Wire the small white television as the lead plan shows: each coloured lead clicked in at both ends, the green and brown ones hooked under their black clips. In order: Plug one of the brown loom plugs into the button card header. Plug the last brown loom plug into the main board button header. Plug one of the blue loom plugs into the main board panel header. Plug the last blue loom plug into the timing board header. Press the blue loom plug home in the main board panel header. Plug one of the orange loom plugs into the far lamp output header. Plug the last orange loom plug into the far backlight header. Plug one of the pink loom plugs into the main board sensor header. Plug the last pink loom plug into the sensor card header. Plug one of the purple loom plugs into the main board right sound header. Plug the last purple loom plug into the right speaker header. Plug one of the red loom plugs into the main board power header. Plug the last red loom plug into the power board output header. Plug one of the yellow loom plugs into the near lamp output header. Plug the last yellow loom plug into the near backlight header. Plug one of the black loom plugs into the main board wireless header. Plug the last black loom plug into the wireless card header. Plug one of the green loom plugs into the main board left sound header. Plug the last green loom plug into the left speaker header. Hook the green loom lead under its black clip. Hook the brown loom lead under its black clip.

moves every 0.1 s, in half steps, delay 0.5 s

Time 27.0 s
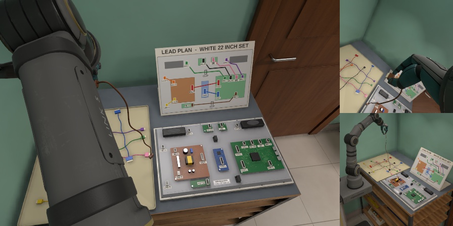C554 R458574321496600503491497599006t513526604i513551605m506537552e496559228

hold
hold
hold
hold
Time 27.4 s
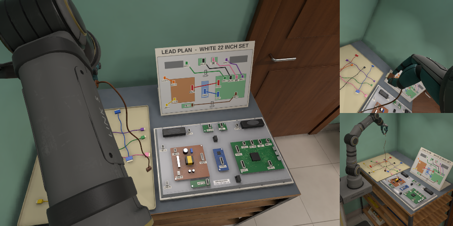C554 R458574321496600503491497599006t513526604i513551605m506537552e496559228

hold
hold
hold
hold
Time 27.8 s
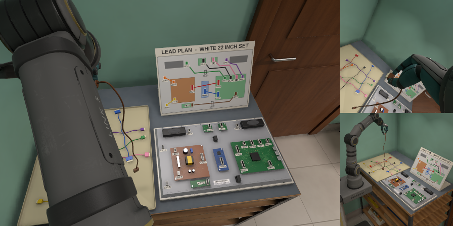C554 R458574321496600503491497599006t513526604i513551605m506537552e496559228

hold
hold
hold
hold
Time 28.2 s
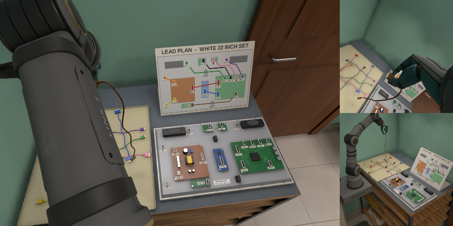C554 R458574321496600503491497599006t513526604i513551605m506537552e496559228

hold
hold
hold
hold
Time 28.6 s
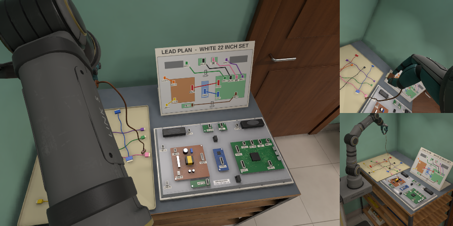C554 R458574321496600503491497599006t513526604i513551605m506537552e496559228

hold
hold
hold
hold
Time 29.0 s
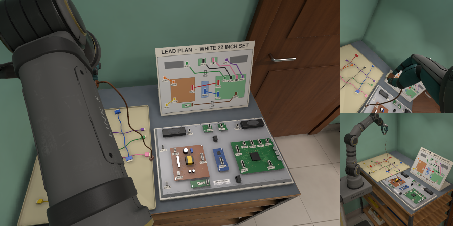C554 R458574321496600503491497599006t513526604i513551605m506537552e496559228

hold
hold
hold
Rt500513496
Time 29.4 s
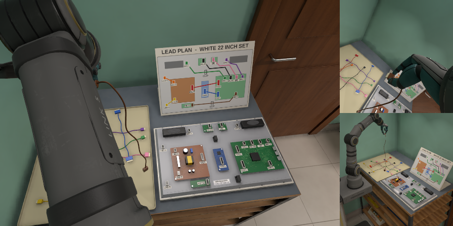C554 R458574321496600503491497599006t513526604i513551605m506537552e496559228

hold
hold
hold
hold
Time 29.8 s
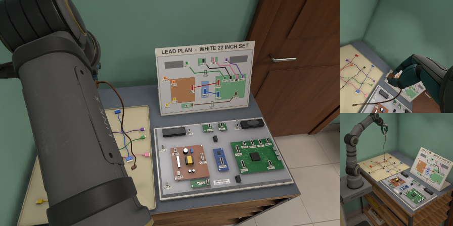C554 R458574321496600503491497599006t513526604i513551605m506537552e496559228

hold
hold
hold
hold
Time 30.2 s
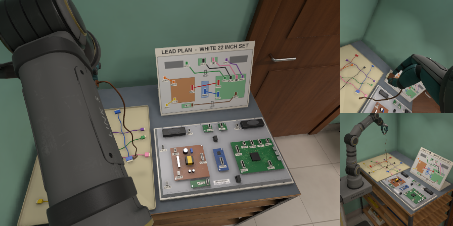C554 R458574321496600503491497599006t512526604i513551605m506537552e496559228

hold
hold
hold
hold
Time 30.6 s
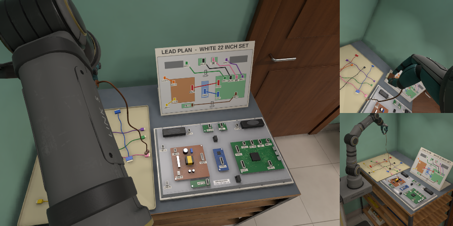C554 R458574321496600503491497599006t512526604i513551605m506537552e496559228

hold
hold
hold
hold
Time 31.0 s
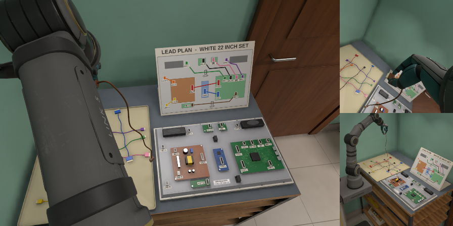C554 R458574321496600503491497599006t512526604i513551605m506537552e496559228

hold
hold
hold
Rt502513496i502488496
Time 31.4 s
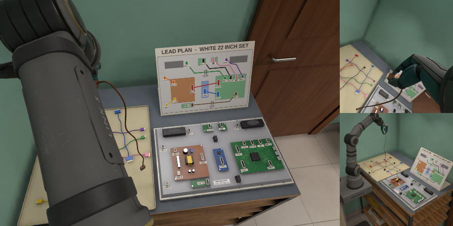C554 R458574321496600503491497599006t512526604i513551605m506537552e496559228

hold
hold
hold
hold
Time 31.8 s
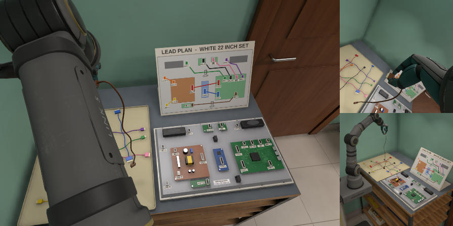C554 R458574321496600503491497599006t512526604i513551605m506537552e496559228

hold
hold
hold
hold
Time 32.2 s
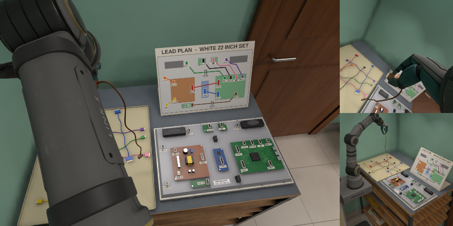C554 R458574321496600503491497599006t513526604i513551605m506537552e496559228

hold
hold
hold
hold
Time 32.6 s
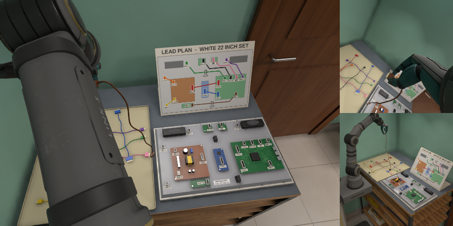C554 R458574321496600503491497599006t513526604i513551605m506537552e496559228

hold
hold
hold
hold
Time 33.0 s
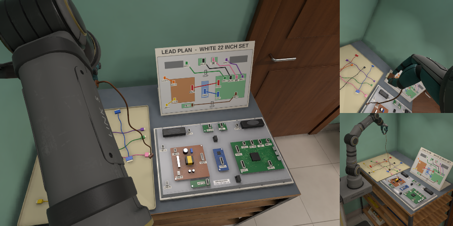C554 R458574321496600503491497599006t513526604i513551605m506537552e496559228

hold
hold
hold
hold
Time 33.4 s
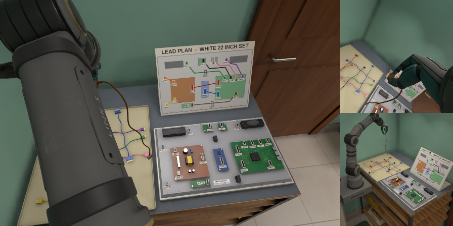C554 R458574321496600503491497599006t513526604i513551605m506537552e496559228

hold
hold
hold
hold
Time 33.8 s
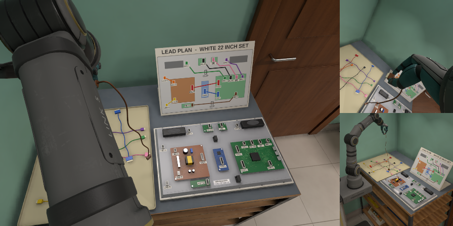C554 R458574321496600503491497599006t513526604i513551605m506537552e496559228

hold
hold
hold
hold
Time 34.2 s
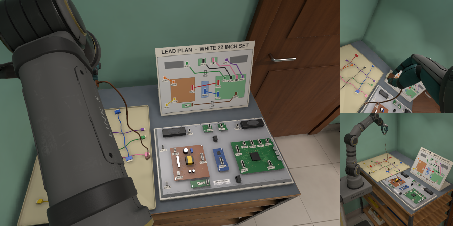C554 R458574321496600503491497599006t513526604i513551605m506537552e496559228

hold
hold
hold
hold
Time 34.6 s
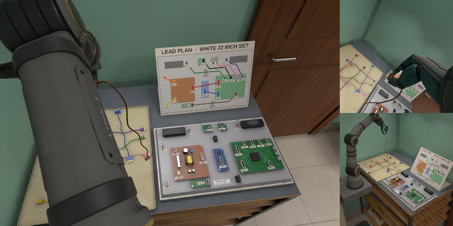C554 R458574321496600503491497599006t513526604i513551605m506537552e496559228

hold
hold
hold
hold
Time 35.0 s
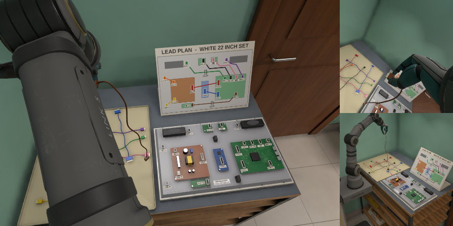C554 R458574321496600503491497599006t513526604i513551605m506537552e496559228

hold
hold
hold
hold
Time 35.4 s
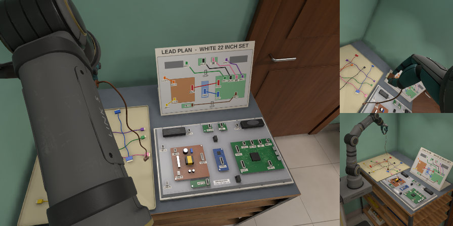C554 R458574321496600503491497599006t513526604i513551605m506537552e496559228

hold
hold
hold
hold
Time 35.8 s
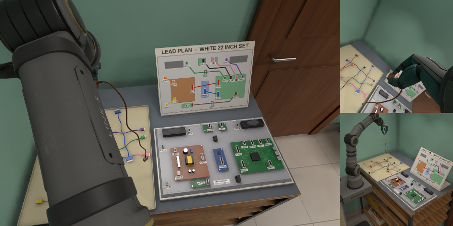C554 R458574321496600503491497599006t513526604i513551605m506537552e496559228

hold
hold
hold
hold
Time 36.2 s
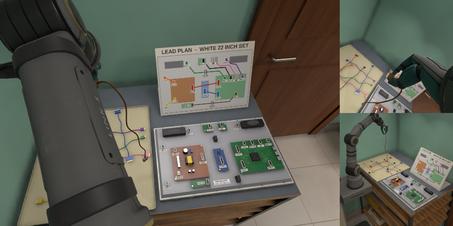C554 R458574321496600503491497599006t513526604i513551605m506537552e496559228

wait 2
B500497500
B500489500
B500478499
B499466499
B499455500
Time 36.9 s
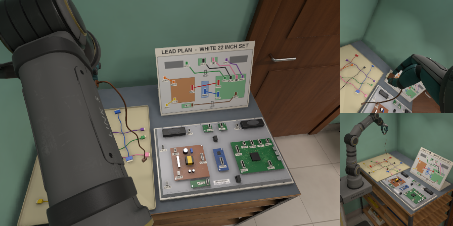C554 R458574321496600503491497599006t513526604i513551605m506537552e496559228

B499445500
B500438499
B499434499
B499432500
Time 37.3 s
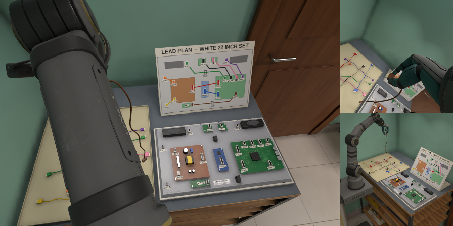C554 R466574322496600503491497600006t513526604i513551605m506537552e504559229

B499432500
B499434499
B499438499
B499445500
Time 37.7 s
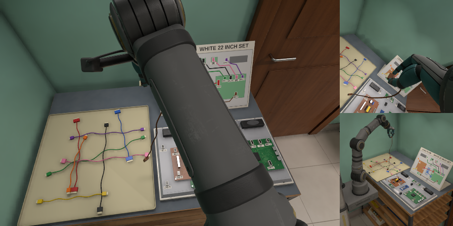C554 R491574324496600503491497600006t513526604i513551605m506537552e528559231

B500454500
B500465499
B500476499
B500489500
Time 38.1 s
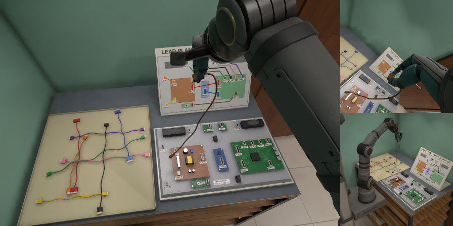C554 R516574326496600503491497600006t513526604i513551605m506537552e549559233

hold
hold
hold
hold
